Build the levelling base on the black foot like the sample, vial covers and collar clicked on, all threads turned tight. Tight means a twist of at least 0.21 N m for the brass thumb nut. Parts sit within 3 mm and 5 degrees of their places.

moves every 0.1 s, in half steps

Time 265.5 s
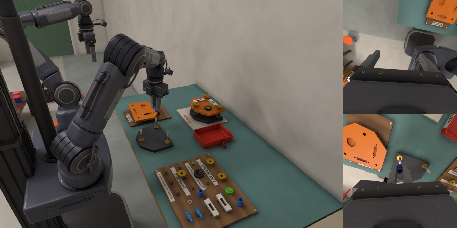C533 R486639476500600500577500436016e470552405 L401600536500600500549500413110e339554489

hold
hold
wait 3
R500498496
hold
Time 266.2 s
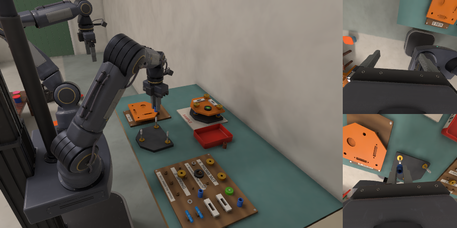C533 R486639476500600500577500436016e470552404 L401600536500600500549500413110e339554489

hold
hold
R500510498
R500522498
R500530498
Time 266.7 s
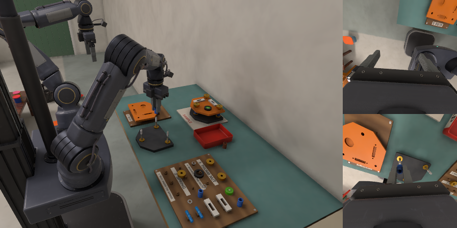C533 R486642476500600500577500437016e471553405 L401600536500600500549500413110e339554489

R500532498
R500528498 L498498498
R500522498
R498522498
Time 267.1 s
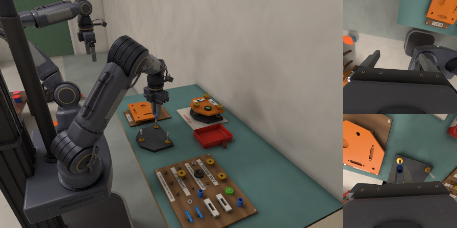C533 R486647476500600500577500437016e472554407 L401600536500600500549500413110e339554489

R498528498
R498532498
R500536498
R500536498
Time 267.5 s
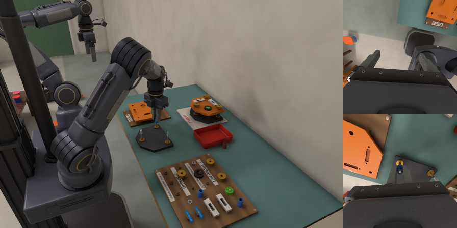C533 R486654476500600500577500436016e474556409 L401600536500600500549500413110e339554489

R500536498
R498528498
R498518498
R498506498
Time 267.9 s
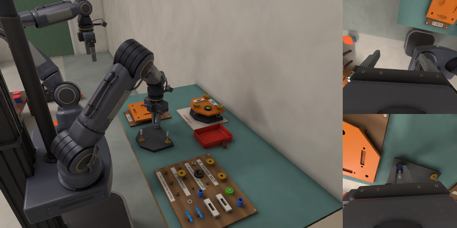C533 R486660476500600500577500436016e475557411 L401600536500600500549500413110e339554489

R500502498500500500509
hold
hold
hold
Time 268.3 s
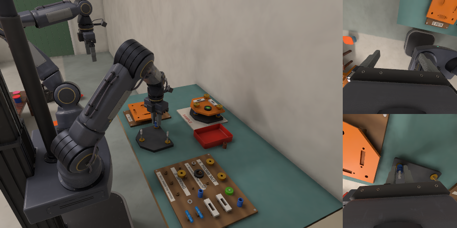C533 R486660476500600500577500436025e475558412 L401600536500600500549500413110e339554489

hold
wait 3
R498486498
R498472498
R498450498
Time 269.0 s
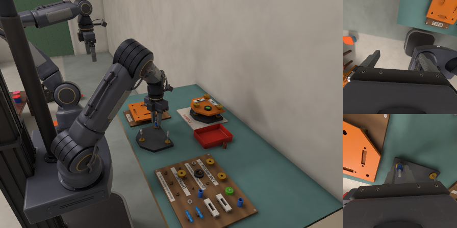C533 R486657476500600500577500436025e474557411 L401600536500600500549500413110e339554489

R500436494
R509434478500496500500
R518446457500492500503
R531472429500490500500
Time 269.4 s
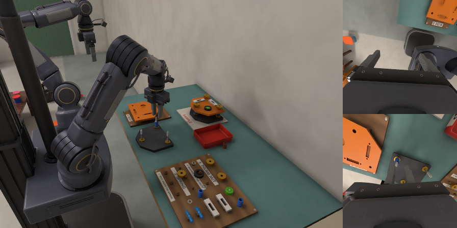C533 R488645472500600500579500438025e471553403 L401600536500600500549500413110e339554489

R539494409500486500500
R544504397500484500500
R544504395500484500500
R544502397500486500500
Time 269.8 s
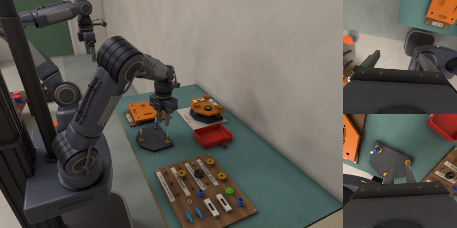C533 R496645453500600501585500447028e470550388 L401600536500600500549500413110e339554489

R546500396500484500500
R544502397500484500500
R544504397498484500500
R544508397498486500500
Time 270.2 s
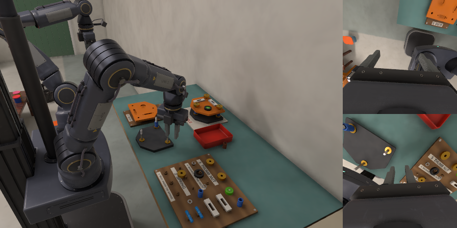C533 R505646432500600501590501457028e466549376 L401600536500600500549500413110e339554489

R546510398500484500500
R544514399500484500500
R544516397500484498500
R542516399498484498500
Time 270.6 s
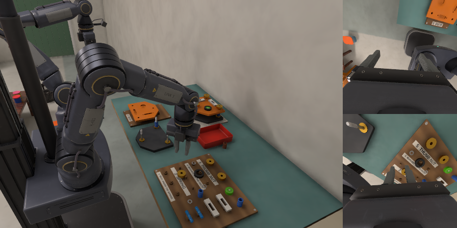C533 R515648411500600501594501467028e463549369 L401600536500600500549500413110e339554489

R542514399498484500500
R544514399500486500500
R544516399500486500500
R539514409500486498500
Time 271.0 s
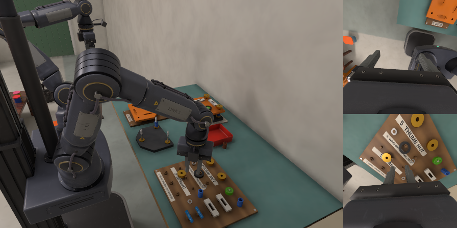C533 R523652391500600501597501477028e463550364 L401600535500600500549500413110e339554489

R535514419498486498500
R522516445
R511520472500496500500
R502512494500498500500e508508490
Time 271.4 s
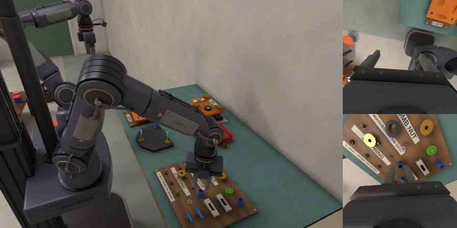C533 R528655379500600500599500483028e466553362 L401600535500600500549500413110e339554489

R500504500
hold
hold
hold
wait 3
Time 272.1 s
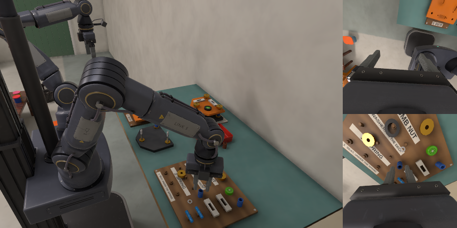C533 R529656379500600500599500484028e467553361 L401600535500600500549500413110e339554489

R498506502
R498514502
R498522500
R498526498
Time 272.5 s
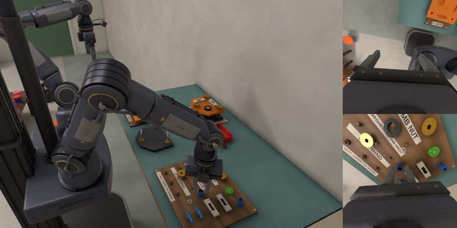C533 R529659379500600500599500484028e468554361 L401600535500600500549500413110e339554489

R498524500
R498516500
R500506500
hold
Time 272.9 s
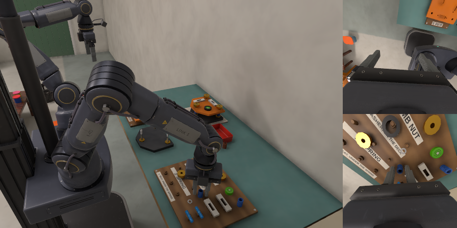C533 R529662379500600500599500484028e470555361 L401600535500600500549500413110e339554489

hold
hold
R498498500500500500486
hold
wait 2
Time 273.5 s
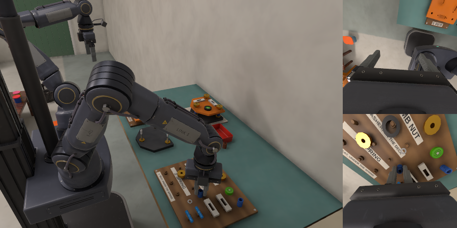C533 R529662379500600500599500484017e470555361 L401600535500600500549500413110e339554489

hold
hold
R498500500500500500496
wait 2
R498488500
R498474500
R498452504
R490438512
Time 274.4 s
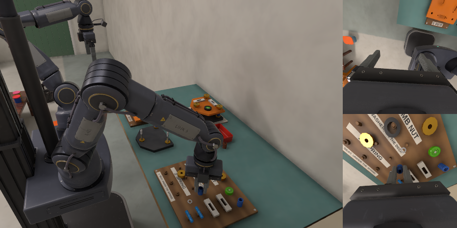C533 R528658379500600500599500484017e467554361 L401600535500600500549500413110e339554489

R471440535
R450452562
R435468580500502500500
R431478586
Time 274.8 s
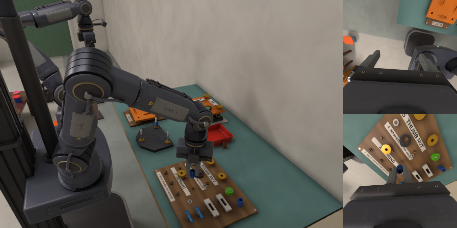C533 R520648390500600500599500483017e458549363 L401600535500600500549500413110e339554489

R429482588
R429482590
R427484587502502502500
R429484588
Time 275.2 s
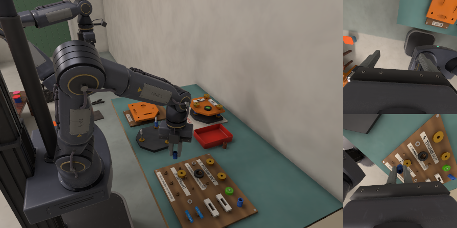C533 R505644409500600500598500482017e453546365 L401600535500600500549500413110e339554489

R429484588500502500500
R429484590500502500500
R429484590
R429484588
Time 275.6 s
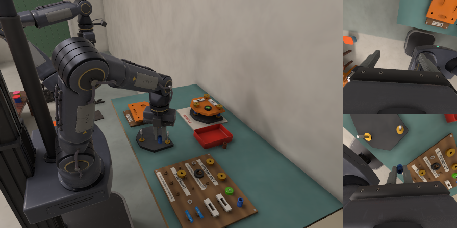C533 R493641424500600500598499481017e454546368 L401600536500600500549500413110e339554489

R429484588
R431484586502502502500
R435484582
R443486570500502500500
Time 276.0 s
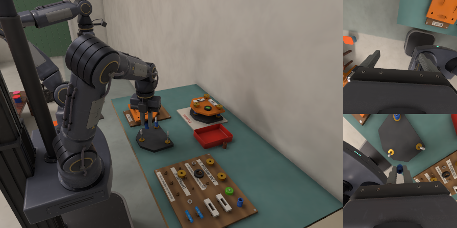C533 R477638445500600500598500480017e459546376 L401600536500600500549500413110e339554489

R460498547
R477508527
R492510510
R498504502502500500500
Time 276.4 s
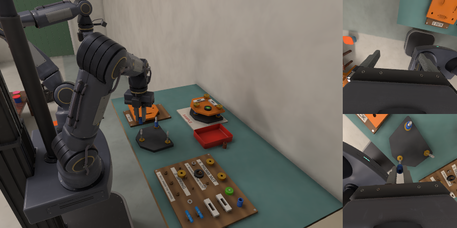C533 R471638452500600500598500480017e462546382 L401600536500600500549500413110e339554489

hold
hold
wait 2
R500498496
hold
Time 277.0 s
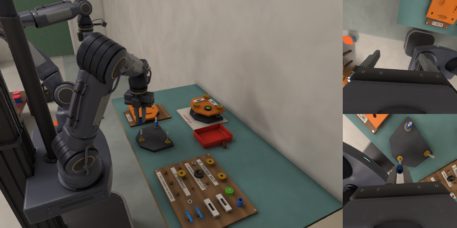C533 R471638452500600500598500480017e461546381 L401600536500600500549500413110e339554489

hold
hold
R500510498
R500522498
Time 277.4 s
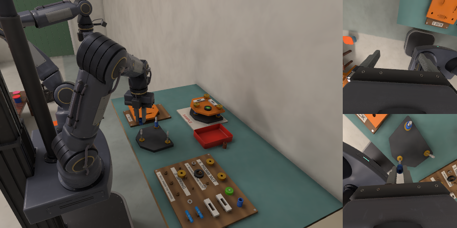C533 R471640451500600500598500480017e462546381 L401600536500600500549500413110e339554489

R500532498
R500532498
R498528498
R498524498
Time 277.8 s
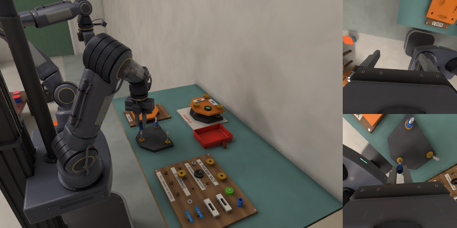C533 R471646451500600500598500480017e464547384 L401600536500600500549500413110e339554489

R498524498
R500528498
R500532498
R500536498
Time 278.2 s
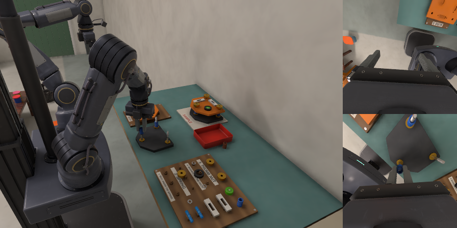C533 R471651451500600500598500480017e466548387 L401600536500600500549500413110e339554489

R500538498
R498536500
R500528500
R500518498
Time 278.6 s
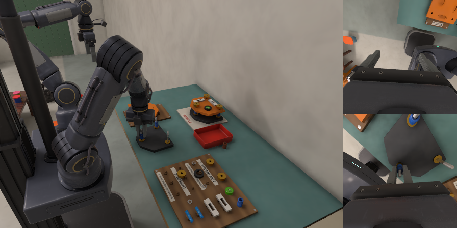C533 R471659451500600500598500480017e470550391 L401600536500600500549500413110e339554489

hold
R498502498500500500510
R498500500500500500508
hold
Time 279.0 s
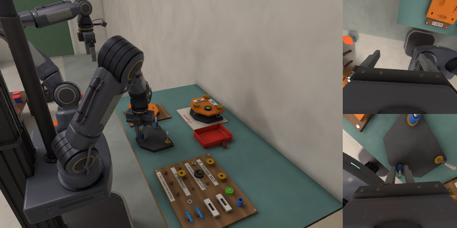C533 R471660451500600500598500480026e470550391 L401600536500600500549500413110e339554489

hold
R500498498
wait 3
R500488498e500500490
R500472498e495496480
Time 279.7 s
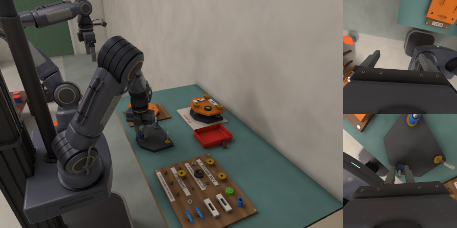C533 R471658451500600500598500480025e470550391 L401600536500600500549500413110e339554489

R498450498
R502434496
R517436483500504500500
R535448465500508500503
